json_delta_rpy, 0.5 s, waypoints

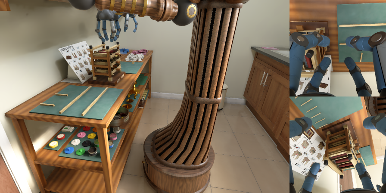R 517 -457 1178, 12 23 -97, -28 94 19, 140, tips 0 -80 179, 79 0 179, 0 79 179, -79 0 179. L 518 36 1157, 1 -1 -100, -64 77 -1, 53, tips 0 36 179, 36 0 178, 0 -37 179, -36 0 179. Base. Camera 164 1143 1302, 10 -89 -44, -99 -11 0

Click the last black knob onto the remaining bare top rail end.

{"right": {"position": {"x": 0.1, "y": -1.1, "z": -0.6}, "rotation": {"roll": -0.1, "pitch": 0.0, "yaw": 0.0}, "grip": 0.72, "thumb": {"thumb_x": 0.0, "thumb_y": -0.2, "thumb_z": 0.0}, "index": {"index_x": 0.1, "index_y": 0.0, "index_z": -0.2}, "middle": {"middle_x": 0.0, "middle_y": 0.3, "middle_z": 0.0}, "ring": {"ring_x": -0.4, "ring_y": 0.0, "ring_z": 0.0}}, "left": {"position": {"x": -2.1, "y": 4.3, "z": 0.4}, "rotation": {"roll": 0.5, "pitch": 0.4, "yaw": -0.1}, "thumb": {"thumb_x": 0.0, "thumb_y": 0.1, "thumb_z": 0.0}, "index": {"index_x": 0.1, "index_y": 0.1, "index_z": 0.0}, "middle": {"middle_x": 0.1, "middle_y": 0.4, "middle_z": 0.0}, "ring": {"ring_x": -0.1, "ring_y": -0.1, "ring_z": 0.0}}, "base": {"forward": -0.2, "left": 0.0, "turn_left": 0.0}}
